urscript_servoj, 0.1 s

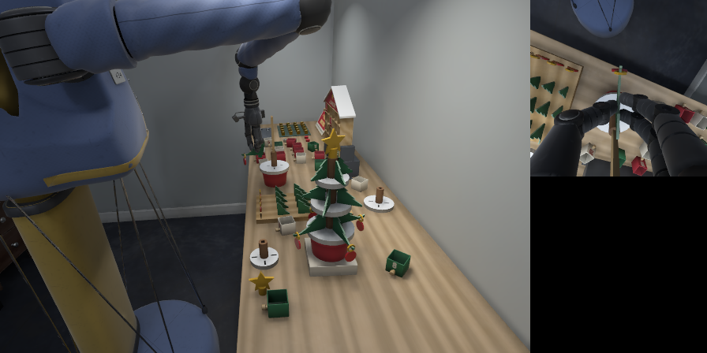R joints 96 2 -106 109 -70 -2 99, 571 202 186, 3 6 -100, -12 99 6, 0, tips 0 -11 175, 15 9 177, -15 9 178. Torso joints 793. Base. Camera 356 -969 611, 18 88 -43, 97 -23 -6
servoj([1.6830, 0.0367, -1.8550, 1.9026, -1.2228, -0.0351, 1.7286])
rq_move(255)
set_thumb([0.000, -0.011, 0.175])
set_index([0.015, 0.009, 0.177])
set_middle([-0.015, 0.009, 0.178])
set_torso([0.793])
set_base([0.000, 0.000, 0.0000])

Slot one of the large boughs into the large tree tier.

servoj([1.6843, 0.0124, -1.8759, 1.8693, -1.2077, -0.0399, 1.8810])
set_thumb([0.000, 0.007, 0.166])
set_index([0.015, -0.005, 0.171])
set_middle([-0.015, -0.005, 0.171])
set_base([0.000, 0.000, -0.0002])
